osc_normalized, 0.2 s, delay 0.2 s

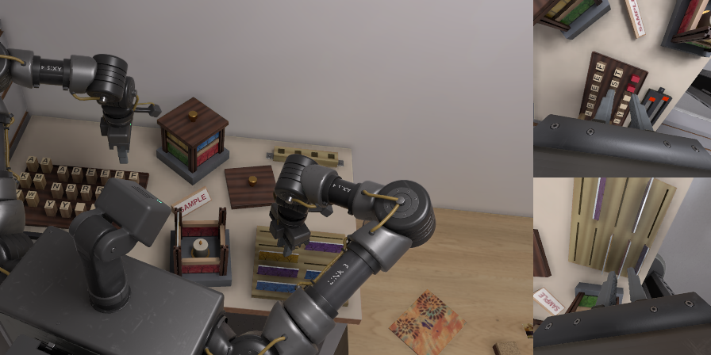R 446 -209 125, 0 0 -100, -66 -75 0, 20. L 490 249 201, 0 0 -100, -90 -43 0, 28. Base. Camera -323 -337 1266, 63 16 -76, 35 -93 10

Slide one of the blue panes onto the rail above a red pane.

[0.052, -0.203, -0.052, 0.004, 0.001, -0.230, 0.64, 0.000, 0.000, 0.000, 0.000, 0.000, 0.000, 0.49, 0.000, 0.000, 0.000]
